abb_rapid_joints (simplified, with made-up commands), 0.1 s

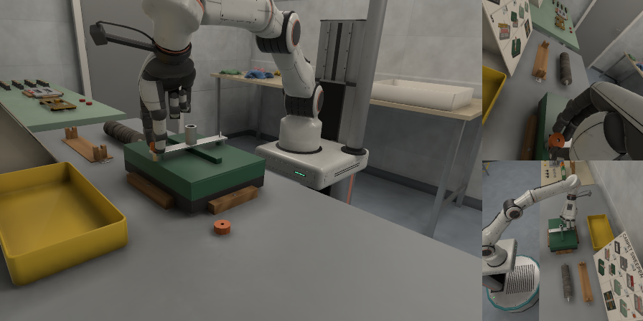R joints -19 47 43 -89 148 65, 691 97 938, 0 0 -100, -37 -93 0, 20, tips 21 45 177, 33 88 178, 9 85 178, -15 61 79, -31 59 72. Torso joints 362. Camera 1016 686 1145, -65 -67 -35, -73 68 4
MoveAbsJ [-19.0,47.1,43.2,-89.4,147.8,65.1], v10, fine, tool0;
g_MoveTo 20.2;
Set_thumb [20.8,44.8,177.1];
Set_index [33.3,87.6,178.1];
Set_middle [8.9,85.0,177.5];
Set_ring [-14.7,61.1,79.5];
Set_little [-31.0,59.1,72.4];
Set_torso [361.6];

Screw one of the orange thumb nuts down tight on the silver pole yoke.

MoveAbsJ [-19.3,45.9,45.3,-87.3,144.5,66.5], v100, fine, tool0;
g_MoveTo 21.6;
Set_thumb [20.7,43.7,177.1];
Set_index [33.3,88.5,178.0];
Set_middle [8.8,86.5,177.5];
Set_ring [-14.6,60.8,79.2];
Set_little [-30.2,58.8,73.0];
